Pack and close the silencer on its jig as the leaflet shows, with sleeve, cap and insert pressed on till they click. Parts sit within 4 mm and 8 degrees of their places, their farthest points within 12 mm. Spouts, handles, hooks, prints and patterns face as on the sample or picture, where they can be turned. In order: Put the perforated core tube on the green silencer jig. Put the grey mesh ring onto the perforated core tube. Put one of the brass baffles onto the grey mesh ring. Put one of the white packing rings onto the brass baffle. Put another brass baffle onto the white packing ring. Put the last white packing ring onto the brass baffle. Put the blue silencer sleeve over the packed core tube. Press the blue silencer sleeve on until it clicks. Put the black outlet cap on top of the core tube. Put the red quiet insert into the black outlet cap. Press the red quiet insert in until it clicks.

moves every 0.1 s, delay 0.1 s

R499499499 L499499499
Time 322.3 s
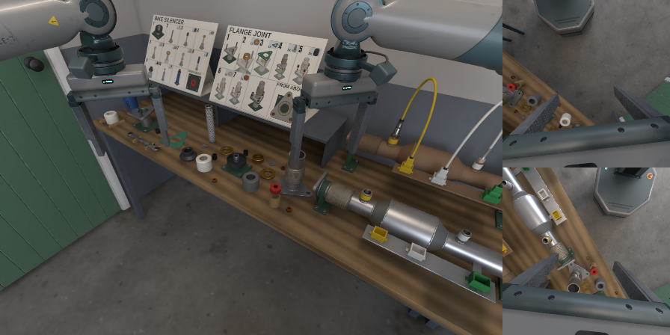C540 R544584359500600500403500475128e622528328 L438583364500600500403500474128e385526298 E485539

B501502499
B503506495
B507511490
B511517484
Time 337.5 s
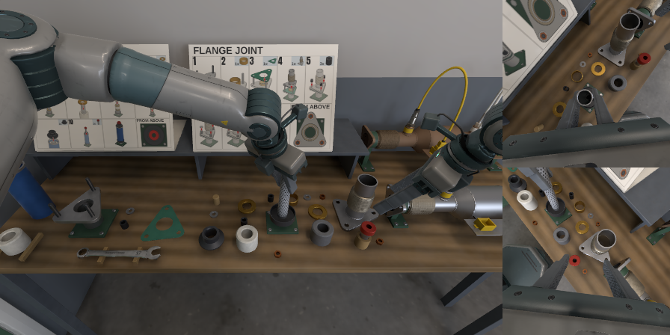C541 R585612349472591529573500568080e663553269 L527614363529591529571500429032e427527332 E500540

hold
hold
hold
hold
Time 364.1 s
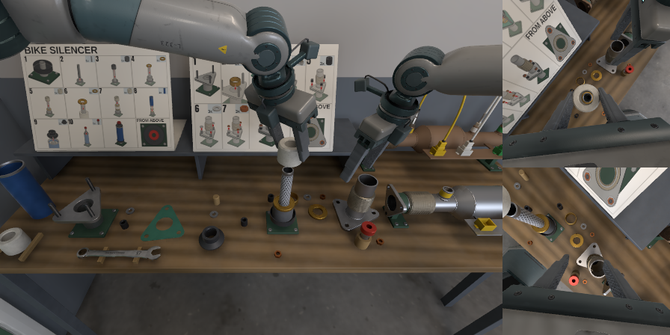C541 R570606368490598514581500558080e637523299 L527588363529592528570500429056e426510325 E500540

L499521499
L499523498
L499527498e503512506
L499537499
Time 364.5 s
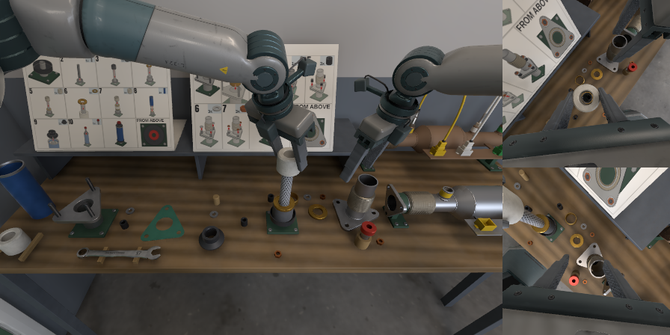C541 R570606367490598514581500558080e637523299 L527594363529592528570500429056e427513327 E500540

L499547499
L499553499
L499553499
L499543499501500499500
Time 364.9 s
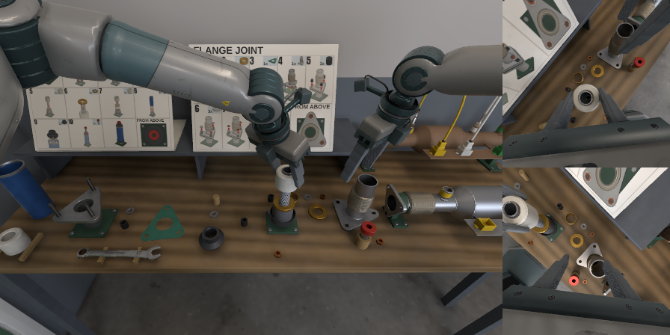C541 R570606367490598514581500558080e637523299 L527609363528592528570500429056e429520330 E500540

L499531499501500500524e505519507
L499516499e504510504
Le503504502
hold
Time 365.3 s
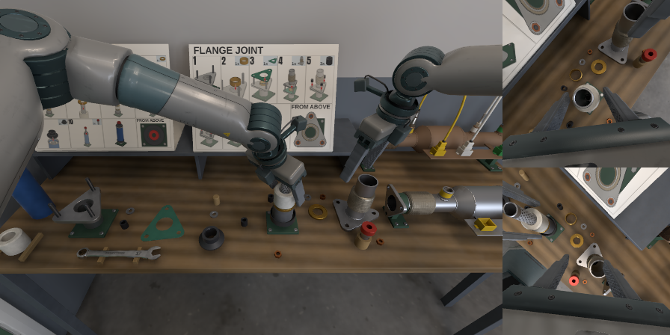C541 R570606367490598514581500558080e637523299 L527622363529591529570500429080e430527332 E500540

L499500499
hold
hold
hold
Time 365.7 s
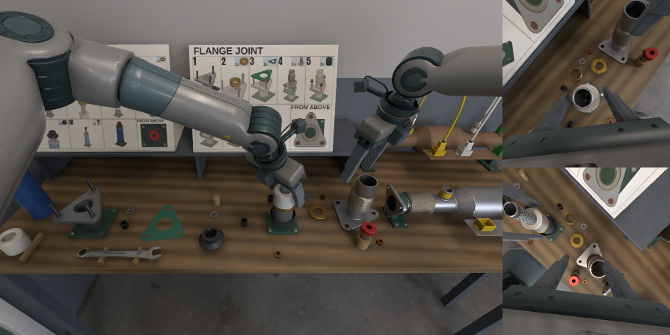C541 R570606367490598514581500558080e637523299 L527623363529591529570500429080e430528333 E500540

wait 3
R487498502499499499500 L491491497500499499500
R475501506498498498500 L481485495500498499500
R464516508496495497500 L466482493500497500500
R461534509495493496500e460511539 L454485491500496500500e461487487
